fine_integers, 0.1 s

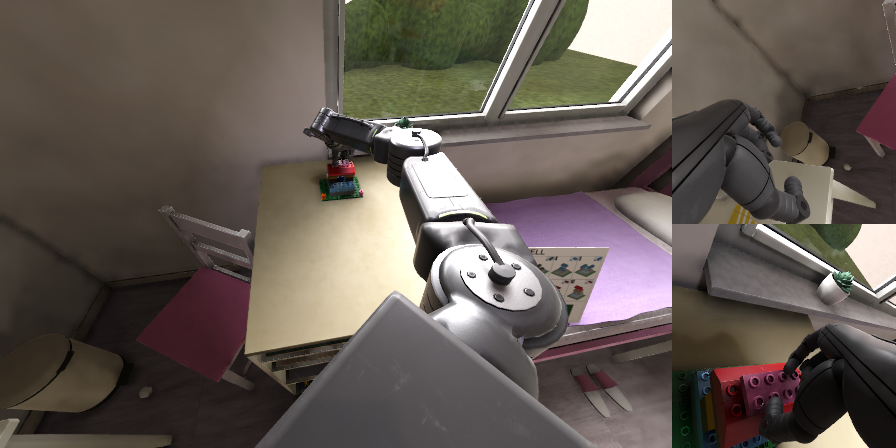R 597 -572 935, 2 -1 -100, 15 -99 2, 17, tips 14 19 91, 15 58 92, 6 38 53, -8 36 47, -18 35 43. L 503 377 1077, -1 -1 -100, -100 -10 1, 22, tips 14 -16 90, 13 -63 92, 5 -37 63, -8 -34 55, -18 -33 50. Base. Head -45 48. Camera 110 -56 1384, 47 -48 -74, -71 -71 0
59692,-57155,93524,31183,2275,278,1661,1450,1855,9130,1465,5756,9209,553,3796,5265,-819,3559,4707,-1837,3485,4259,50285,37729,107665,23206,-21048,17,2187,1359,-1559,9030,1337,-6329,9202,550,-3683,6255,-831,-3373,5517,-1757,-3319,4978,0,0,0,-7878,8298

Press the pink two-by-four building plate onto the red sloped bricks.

59540,-57286,93299,31166,2279,372,156,1491,2653,8823,1608,4815,8803,553,3748,5326,-828,3528,4731,-1803,3489,4306,50252,37711,107691,23208,-21050,20,2234,1427,-1511,9004,1296,-6327,9192,552,-3688,6186,-835,-3367,5508,-1820,-3323,4926,4,-7,-1,-7867,8297
